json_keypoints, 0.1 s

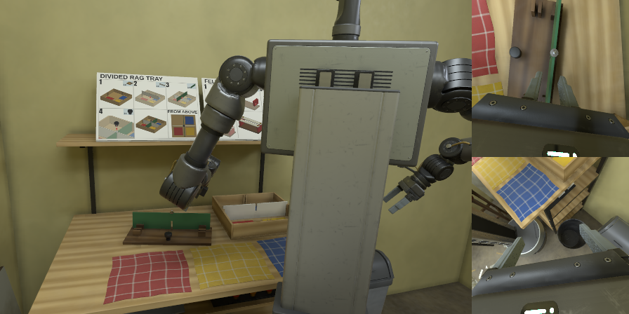R 425 -256 207, 2 65 -76, 100 -3 0, 110. L 355 532 118, -8 43 -90, 98 20 0, 32. Base. Camera -790 65 614, 95 22 -22, 23 -97 4
{"right": {"points": [422.5, -333.6, 299.0, 359.8, -254.2, 207.5, 489.7, -258.1, 207.4]}, "left": {"points": [365.3, 479.8, 225.9, 380.9, 537.2, 118.4, 329.4, 526.8, 118.2]}, "base": [0.0, 0.0, 0.000]}

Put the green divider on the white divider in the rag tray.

{"right": {"points": [422.6, -333.7, 299.0, 359.8, -254.3, 207.5, 489.8, -258.1, 207.4]}, "left": {"points": [340.1, 528.0, 224.5, 351.6, 589.9, 119.1, 300.8, 576.9, 118.9]}}
